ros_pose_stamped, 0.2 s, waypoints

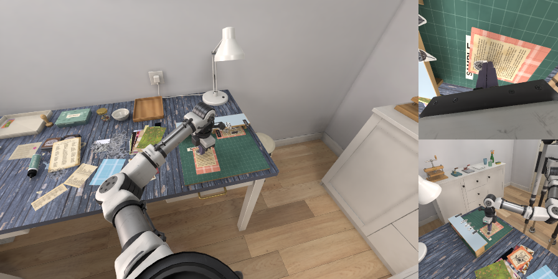R 774 -149 781, 10 4 -99, -93 -34 -10, 0. Camera 248 -24 1380, 69 -21 -70, -29 -96 0
pose: {position: {x: 0.7741, y: -0.1492, z: 0.7815}, orientation: {x: -0.819, y: 0.571, z: -0.029, w: 0.043}}
gripper: {position: 0.0000}

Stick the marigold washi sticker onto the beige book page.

pose: {position: {x: 0.7749, y: -0.1499, z: 0.7773}, orientation: {x: -0.818, y: 0.575, z: 0.001, w: 0.005}}
gripper: {position: 0.0150}
